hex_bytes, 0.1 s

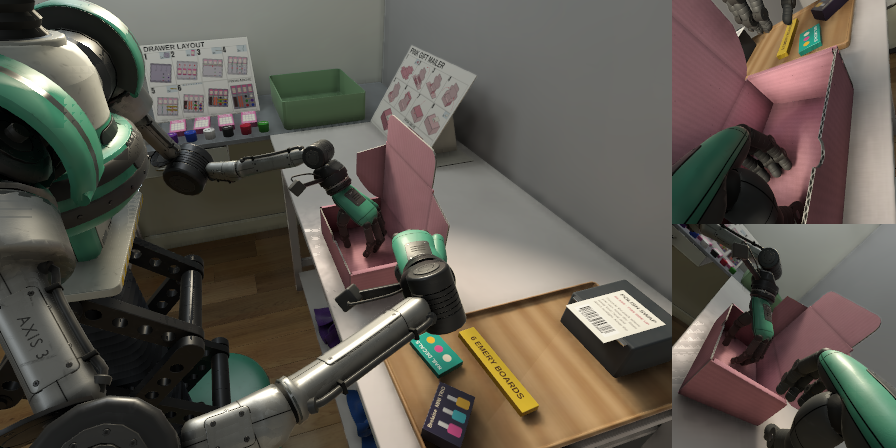R 106 453 482, 13 89 44, -6 -44 90, 34, tips 15 22 124, 21 71 125, 4 71 126, -13 71 121, -27 74 109. L 32 548 668, 1 100 -1, -83 1 56, 36, tips 16 -21 124, 21 -72 125, 4 -71 125, -12 -72 122, -28 -74 110. Base. Camera 1346, -2 59 81, 100 3 0

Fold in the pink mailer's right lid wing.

75A7827BF73180F868A3F800800800800800800800800800800800800800800800800800800800800800A7E8017EC7FF7FF80C80080280F7FF8008008008008008007FC802801
